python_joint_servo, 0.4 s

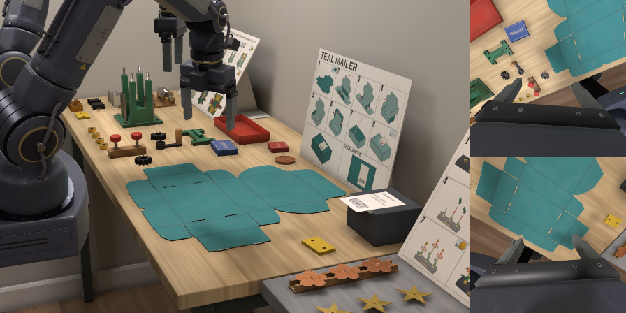R joints -17 33 15 97 -26 58 7, 449 -23 229, 5 10 -99, 61 -79 -5, 100. L joints 10 20 3 85 -21 75 -31, 470 337 279, -2 -1 -100, -49 -87 2, 105. Torso joints 570. Base. Camera 5 -1394 640, 33 89 -33, 94 -34 0
right.servo_j([-0.293, 0.581, 0.262, 1.685, -0.453, 1.017, 0.117])
right.gripper.move(0.100)
left.servo_j([0.182, 0.349, 0.050, 1.482, -0.367, 1.304, -0.545])
left.gripper.move(0.105)
torso.move(0.570)
base.move(0.000, 0.000, 0.000)

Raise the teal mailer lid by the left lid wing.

right.servo_j([-0.054, 0.562, 0.345, 1.791, -0.475, 0.886, -0.378])
left.servo_j([0.113, 0.631, 0.108, 1.290, -0.420, 1.262, -0.679])
